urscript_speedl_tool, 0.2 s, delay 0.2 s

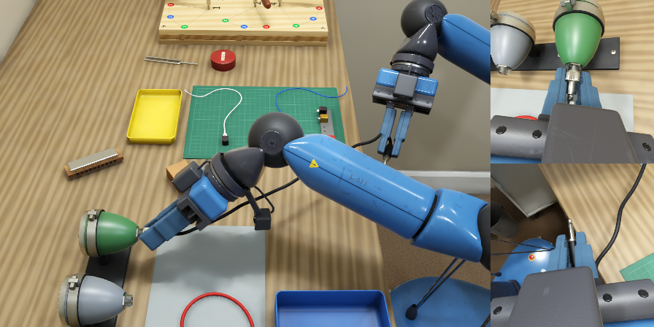R 238 627 680, -27 64 -71, -93 0 36, 11. L -129 637 507, -77 59 -25, 3 43 90, 18. Base. Camera 709, 0 70 72, 100 0 0

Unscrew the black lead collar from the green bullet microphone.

speedl(in_tool([0.000, 0.000, 0.000, 0.00, 0.00, 0.00]), a=5) # right
rq_move(255) # right
speedl(in_tool([-0.004, 0.005, -0.003, -1.25, -0.01, -1.46]), a=5) # left
rq_move(233) # left
set_base([0.000, 0.000, 0.00])
